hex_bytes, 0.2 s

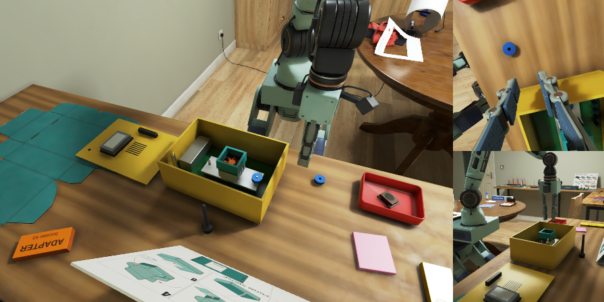R 170 429 416, -1 100 -1, -43 -1 -90, 32. Base. Camera 545, -3 71 71, 100 4 0

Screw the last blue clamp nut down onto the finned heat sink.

9687379AF814803302C48800800800
